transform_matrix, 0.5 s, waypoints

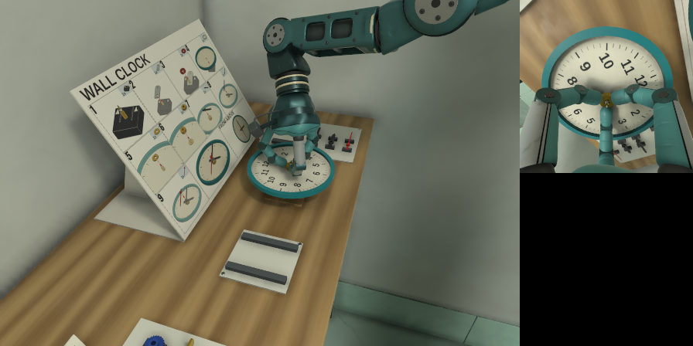R 396 369 909, 0 1 -100, 100 -6 0, 16, tips 0 -16 137, 14 8 137, -14 8 137. Base. Camera -207 576 1354, 79 -19 -58, -24 -97 -2
matrix: 0.059 0.998 -0.003 0.396 0.998 -0.059 0.006 0.369 0.006 -0.004 -1.000 0.909; gripper: 0.016; thumb: 0.000 -0.016 0.137; index: 0.014 0.008 0.137; middle: -0.014 0.008 0.137
base: 0.000 0.000 0.000

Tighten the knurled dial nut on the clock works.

matrix: 0.811 0.585 -0.004 0.396 0.585 -0.811 0.003 0.369 -0.002 -0.005 -1.000 0.908; gripper: 0.000; thumb: 0.000 -0.014 0.134; index: 0.009 0.005 0.133; middle: -0.009 0.006 0.133
